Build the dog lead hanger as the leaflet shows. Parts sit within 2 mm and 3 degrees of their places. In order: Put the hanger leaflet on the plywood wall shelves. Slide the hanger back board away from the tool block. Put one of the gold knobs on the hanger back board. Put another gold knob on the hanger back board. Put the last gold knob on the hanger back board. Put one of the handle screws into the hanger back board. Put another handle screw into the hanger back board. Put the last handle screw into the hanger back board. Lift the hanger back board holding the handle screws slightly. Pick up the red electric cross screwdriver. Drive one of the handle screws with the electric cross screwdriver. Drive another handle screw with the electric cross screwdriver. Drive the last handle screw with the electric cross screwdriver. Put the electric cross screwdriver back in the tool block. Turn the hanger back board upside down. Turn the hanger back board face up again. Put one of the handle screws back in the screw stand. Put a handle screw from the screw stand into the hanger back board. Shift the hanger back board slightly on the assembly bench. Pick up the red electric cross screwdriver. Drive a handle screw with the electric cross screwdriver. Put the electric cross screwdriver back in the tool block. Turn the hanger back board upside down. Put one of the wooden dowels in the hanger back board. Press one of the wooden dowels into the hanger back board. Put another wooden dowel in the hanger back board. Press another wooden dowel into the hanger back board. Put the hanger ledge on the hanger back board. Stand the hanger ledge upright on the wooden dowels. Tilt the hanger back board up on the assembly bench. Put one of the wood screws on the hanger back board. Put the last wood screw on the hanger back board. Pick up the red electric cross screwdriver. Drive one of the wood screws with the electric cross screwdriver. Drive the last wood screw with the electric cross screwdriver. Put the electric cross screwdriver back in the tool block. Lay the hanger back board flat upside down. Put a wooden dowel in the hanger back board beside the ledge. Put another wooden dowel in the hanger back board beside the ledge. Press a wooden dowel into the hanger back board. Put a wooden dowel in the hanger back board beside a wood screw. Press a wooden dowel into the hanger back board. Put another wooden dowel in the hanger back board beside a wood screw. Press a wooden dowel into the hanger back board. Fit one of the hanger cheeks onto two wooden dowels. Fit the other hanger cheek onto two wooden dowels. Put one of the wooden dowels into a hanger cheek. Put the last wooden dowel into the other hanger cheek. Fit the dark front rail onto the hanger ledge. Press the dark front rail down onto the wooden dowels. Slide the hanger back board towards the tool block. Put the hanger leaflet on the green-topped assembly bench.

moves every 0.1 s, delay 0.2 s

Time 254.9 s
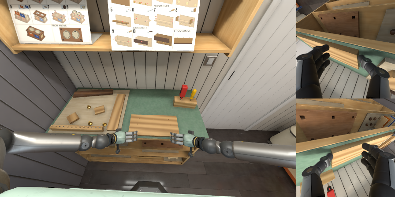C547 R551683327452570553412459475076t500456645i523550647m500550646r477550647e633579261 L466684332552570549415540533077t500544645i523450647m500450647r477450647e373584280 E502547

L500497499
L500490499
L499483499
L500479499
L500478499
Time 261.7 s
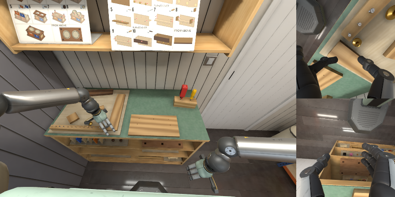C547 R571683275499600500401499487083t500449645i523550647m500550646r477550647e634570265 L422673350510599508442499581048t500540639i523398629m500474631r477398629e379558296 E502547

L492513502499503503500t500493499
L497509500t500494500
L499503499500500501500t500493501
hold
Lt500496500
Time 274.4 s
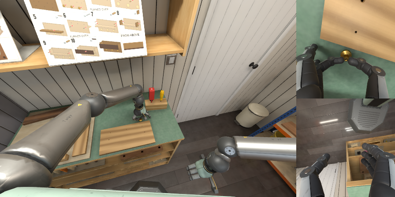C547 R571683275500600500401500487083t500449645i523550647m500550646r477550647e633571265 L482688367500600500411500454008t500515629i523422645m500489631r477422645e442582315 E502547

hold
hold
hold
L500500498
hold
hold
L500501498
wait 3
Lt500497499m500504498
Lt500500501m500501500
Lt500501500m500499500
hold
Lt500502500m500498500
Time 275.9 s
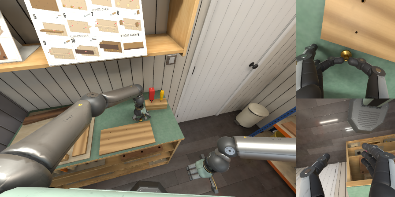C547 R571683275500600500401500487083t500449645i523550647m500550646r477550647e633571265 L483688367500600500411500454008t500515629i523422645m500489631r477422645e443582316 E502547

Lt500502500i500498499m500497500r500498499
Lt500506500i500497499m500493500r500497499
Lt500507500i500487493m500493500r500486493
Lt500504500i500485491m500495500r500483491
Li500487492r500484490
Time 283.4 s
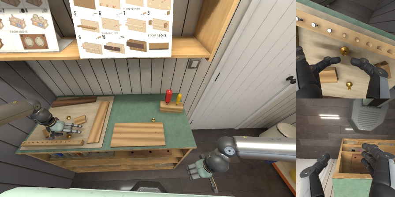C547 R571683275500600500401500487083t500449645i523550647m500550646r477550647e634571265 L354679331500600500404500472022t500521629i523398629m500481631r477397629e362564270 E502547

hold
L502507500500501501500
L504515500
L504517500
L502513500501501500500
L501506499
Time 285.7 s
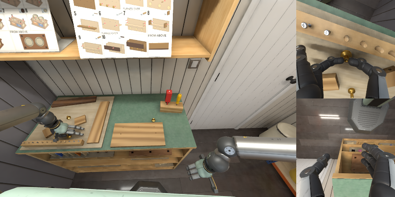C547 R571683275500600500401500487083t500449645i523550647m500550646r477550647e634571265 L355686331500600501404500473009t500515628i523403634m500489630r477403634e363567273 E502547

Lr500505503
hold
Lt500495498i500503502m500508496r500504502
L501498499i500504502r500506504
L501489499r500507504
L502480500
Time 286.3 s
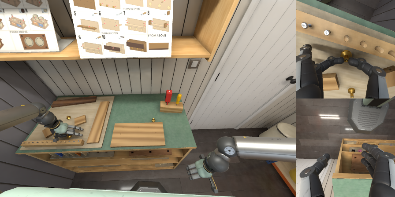C547 R571683275500600500401500487083t500449645i523550647m500550646r477550647e634571265 L355686331500600501404500473008t500515628i523411640m500489630r477411640e363567273 E502547

L507476503500499500500i500504502r500502501
L515477507i500505502r500502501
L525479511500499500500
L533481514500498500500i500504502
L543486515500497500500
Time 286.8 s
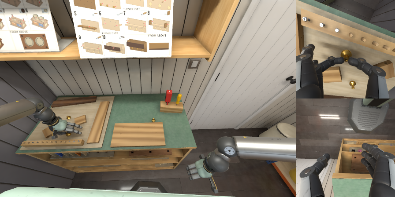C547 R571683275500600500401500487083t500449645i523550647m500550646r477550647e634571265 L358677333500600501404500473008t500515629i523418643m500489630r477418644e362564271 E502547

L551493514500497500500
L556498514500497500500e514503525
L555501512499496500500e517504527
L555501512500496500500e518506526
L556503511500497500500e521509527
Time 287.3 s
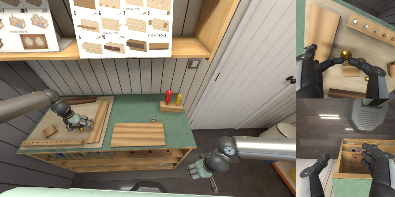C547 R571683275500600500401500487083t500449645i523550647m500550646r477550647e634571265 L382672341500600501405500468008t500515629i523421645m500489630r477419644e366563278 E502547

L556503511500497500500e524508529
L555502512500497500500
L554502512500497500500
L555502511500496499500
L554502511500496500500
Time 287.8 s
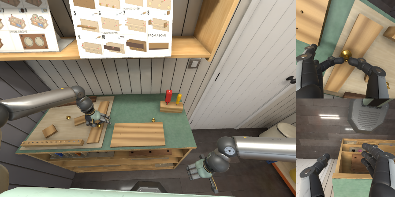C547 R571683275500600500401500487083t500449645i523550647m500550646r477550647e634571265 L411674347499600500408500462008t500515629i523421645m500489630r477419644e377567292 E502547

L554502512500497500500
L554502511500497500500
L555502512501496500500
L554502511501496500500e545506522
L554502511500497500500e549504520
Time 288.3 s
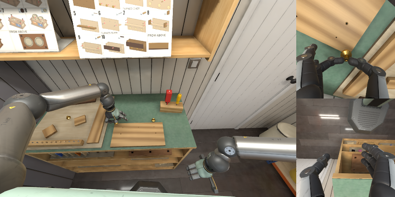C547 R571683275500600500401500487083t500449645i523550647m500550646r477550647e634571265 L441675354500600500410500456008t500515629i523421645m500489630r477419644e396573306 E502547

L554502512500497500500e552505517
L554504512500497499500
L546509513501498499500
L534514513501499500500
L518517508
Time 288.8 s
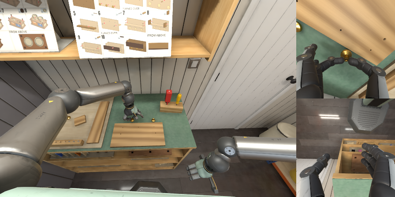C547 R571683275500600500401500487083t500449645i523550647m500550646r477550647e633571265 L470677361500600500413500450008t500515629i523421645m500489630r477419644e422576315 E502547

L507516503
L500510500
hold
hold
hold
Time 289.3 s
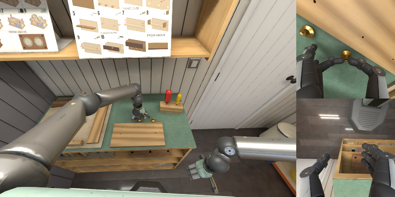C547 R570683274500600500401500487083t500449645i523550647m500550646r477550647e633571265 L480685365499600500414500449008t500515629i523421645m500489630r477419644e437581316 E502547

hold
L499499499
hold
hold
hold
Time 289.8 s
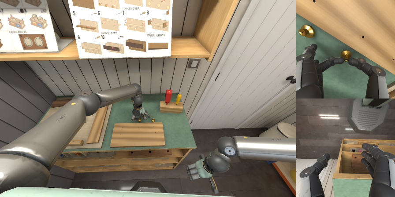C547 R571683275500600500401500487083t500449645i523550647m500550646r477550647e633571265 L480685365500600501414500449008t500515629i523421645m500489630r477419644e437581316 E502547

hold
Lt500495497i500501500m500507497r500501500
L498499498
L497499498
Lt500494496m500508496r500502501
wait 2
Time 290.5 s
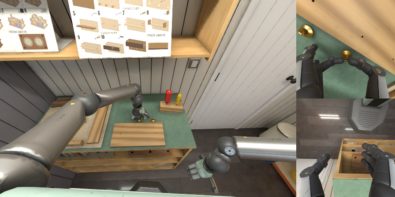C547 R571683275500600500401500487083t500449645i523550647m500550646r477550647e633571265 L480685365500600501414500449008t500515629i523423645m500489631r477420644e436581316 E502547

L497503500
L496507500
L496507500
L497505500
L499502499
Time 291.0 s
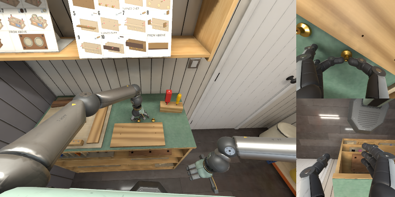C547 R571683275500600500401500487083t500449645i523550647m500550646r477550647e633571265 L479688366500600501414500449008t500515629i523423645m500489631r477422645e437582316 E502547

hold
hold
hold
hold
hold
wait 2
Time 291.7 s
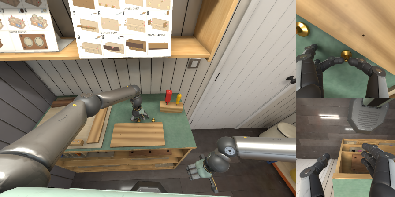C547 R571683275500600500401500487083t500449645i523550647m500550646r477550647e633571265 L479688366500600501414500449008t500515629i523423645m500489631r477422645e437582315 E502547

hold
L499500498
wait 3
L499500498
hold
hold
Lt500497498m500504498
Lt500500501m500501500
Lt500501500m500499500
hold
L499500498t500502500m500498500
Lt500502500m500498500
Lt500506500i500498499m500494500r500498499
Lt500506500i500488494m500493500r500487493
Lt500504500i500486492r500484491
Lt500501500i500486492r500485491
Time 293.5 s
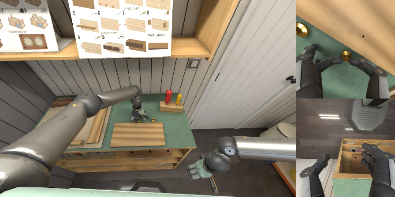C547 R571683275500600500401500487083t500449645i523550647m500550646r477550647e633571265 L479689366499600501414500449014t500518629i523422645m500487630r477422645e437583315 E502547

Li500487491r500488491
Li500490492r500491493
L499495499i500492494r500493494
L499486499i500495496
L499479499
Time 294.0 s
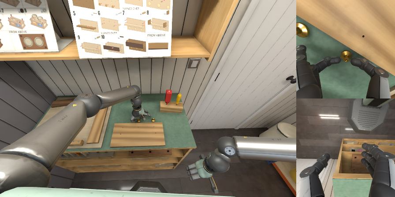C547 R571683275500600500401500487083t500449645i523550647m500550646r477550647e633571265 L479689366499600501414500449023t500521629i523402632m500481631r477400632e437583315 E502547

L499477498r500498498
L498478498i500498498r500497497
L499482499
L498489499
L499494499
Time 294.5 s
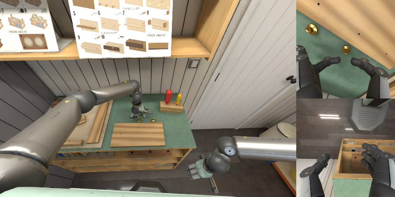C547 R571683275500600500401500487083t500449645i523550647m500550646r477550647e633571265 L479678366500600501414500449023t500521629i523399631m500481631r477400631e433578317 E502547

L499498499
hold
hold
B499503498
B498513493
B495527486
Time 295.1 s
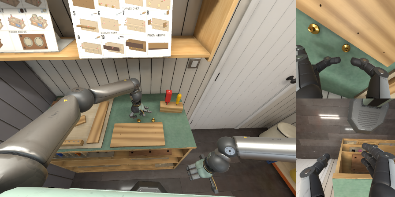C547 R571683275500600500401500487083t500449645i523550647m500550646r477550647e633571265 L479676366500600501414500449023t500521629i523399631m500481631r477400631e432576317 E502547

B493541478
B492551473
B491557470
B490561468
B491558469
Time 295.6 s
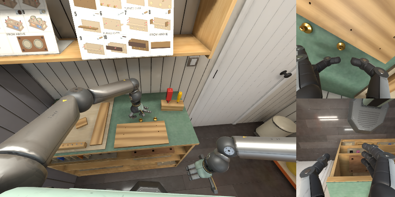C547 R569683274500600500401500487083t500449645i523550647m500550646r477550647e632571266 L478676366499600501414500449023t500521629i523399631m500481631r477400631e429576317 E502547

B492553471
B493544475
B494533481
B496521489
hold
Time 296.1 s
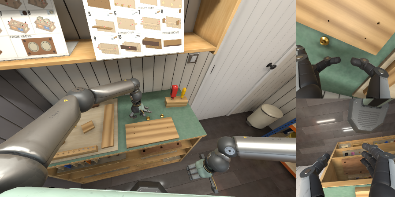C547 R571683275500600500401500487083t500449645i523550647m500550646r477550647e635571265 L480676366500600501414500449023t500521629i523399631m500481631r477400631e434577317 E502547

hold
hold
hold
hold
hold
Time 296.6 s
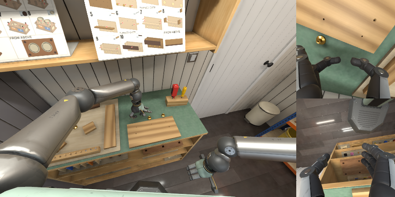C547 R571683275500600500401500487083t500449645i523550647m500550646r477550647e634571265 L479676366500600501414500449023t500521629i523399631m500481631r477400631e433577317 E502547

hold
hold
hold
hold
L488499497500499500500
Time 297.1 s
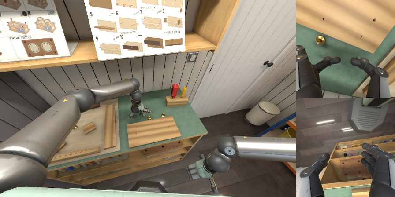C547 R571683275500600500401500487083t500449645i523550647m500550646r477550647e634571265 L479676366500600501414500449023t500521629i523399631m500481631r477400631e432576317 E502547

L474498495500497500500
L460498493500496500500
L452498492500495499500
L447499491500494499500
L446498491500494500500
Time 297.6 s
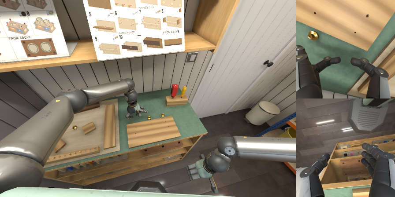C547 R570683275500600500401500487083t500449645i523550647m500550646r477550647e633571265 L469676364499600501416500446023t500521629i523399631m500481631r477400631e422576316 E502547

L444498491500494500500
L444498491500494500500e462494483
L444499491500494500500e466491484
L444498491500494500500e468493482
L444498490499493500500
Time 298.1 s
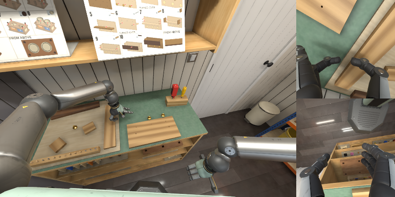C547 R571683275500600500401500487083t500449645i523550647m500550646r477550647e634571265 L441675360500600501422500437023t500521629i523399631m500481631r477400631e399575307 E502547

L444498491500493500500
L444498491500493500500
L444498491500494500500
L446498491500494500500
L446498491500494500500
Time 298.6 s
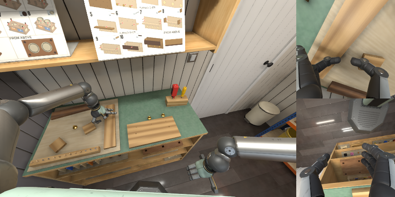C547 R571683275500600500401500487083t500449645i523550647m500550646r477550647e634571265 L410675356500600500431500428023t500521629i523399631m500481631r477400631e382572296 E502547

L444498491500494500500
L446498491500494500500e489494489
L445498491500494500500e492494492
L448498491500495500500
L454501492500496500500
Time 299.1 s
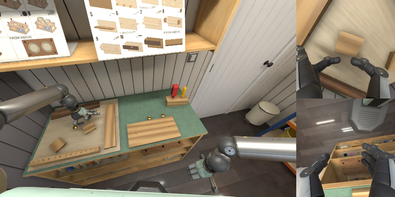C547 R571683275500600500401500487083t500449645i523550647m500550646r477550647e634571265 L383674352500600500439500421023t500521629i523399631m500481631r477400631e372569286 E502547

L463505493500496501500
L478509496
L490512497
L499508499
hold
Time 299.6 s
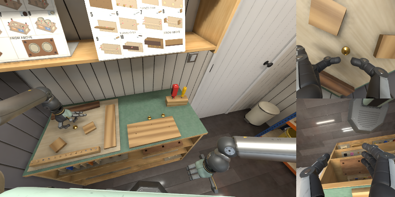C547 R571683275500600500401500487083t500449645i523550647m500550646r477550647e634571265 L358676349500600500446500416023t500521629i523399631m500481631r477400631e371570285 E502547

hold
hold
hold
hold
hold
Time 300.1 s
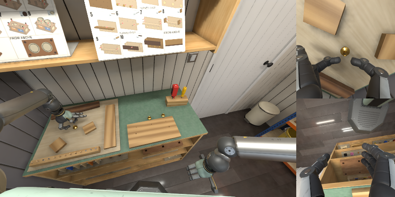C547 R571683275500600500401500487083t500449645i523550647m500550646r477550647e634571265 L357679348500600500446500416023t500521629i523399631m500481631r477400631e372571285 E502547

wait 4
L502499498
hold
hold
hold
L501507500500499499500
L501515501
L501517501
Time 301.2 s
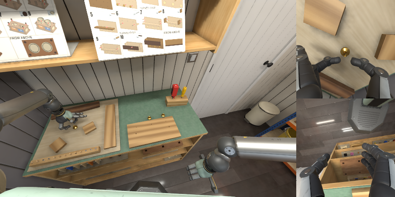C547 R571683275500600500401500487083t500449645i523550647m500550646r477550647e634571265 L357679348500600500446500416023t500521629i523399631m500481631r477400631e372571285 E502547

L501513501501500500500
L501506499
hold
L500499498
hold
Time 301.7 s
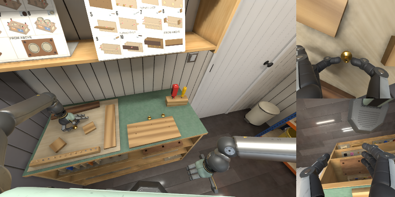C547 R571683275500600500401500487083t500449645i523550647m500550646r477550647e634571265 L358686349501600500446500416023t500521629i523399631m500481631r477400631e376575288 E502547

Lt500498500i500498498m500502500r500498498
Lt500495500m500505500
hold
Lt500496500i500498498m500505500r500497497
Lt500497500m500505500
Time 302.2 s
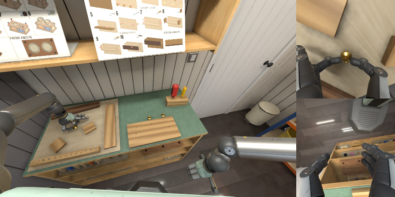C547 R571683275500600500401500487083t500449645i523550647m500550646r477550647e634571265 L358686349501600500446501416017t500519629i523399631m500484631r477401632e375575288 E502547

Lt500501500m500501500
Lt500500499i500499499m500503498r500498498
Lt500498497i500502502m500506496r500501501
Lt500496497i500505504m500507496r500504503
Li500507505m500505497r500506504
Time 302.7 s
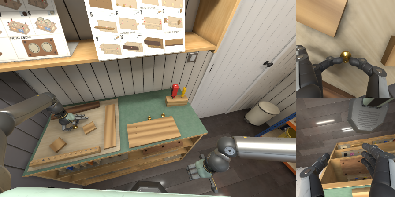C547 R571683275500600500401500487083t500449645i523550647m500550646r477550647e634571265 L357686349501600500446501416012t500517629i523400632m500487630r477401633e375575288 E502547

Lt500495499i500507505m500506498r500506505
Li500507505r500507504
Li500507504r500507504
L501499499t500495498i500507504m500507497r500507504
Li500505503r500507504
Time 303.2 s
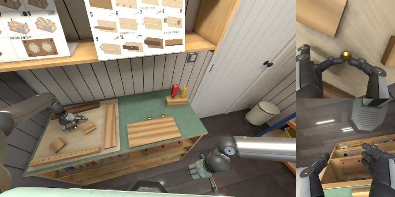C547 R571683275500600500401500487083t500449645i523550647m500550646r477550647e634571265 L357686349501600500446501416009t500515628i523410639m500489630r477410639e375575288 E502547

L501498499i500506503r500507504
L501489499
L502478499
L508471499t500495498i500504502m500507497r500502501
L517471498500501501500
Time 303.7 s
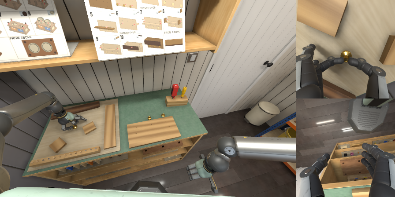C547 R571683275500600500401500487083t500449645i523550647m500550646r477550647e634571265 L358683349501600500446501416008t500515628i523419644m500489630r477420644e375574287 E502547

L531477500500502500500
L543486503500503500500t500494497m500508496r500501500e500493503
L551493506500504500500e506497511
L553498507500504500500
L552500507500503500500
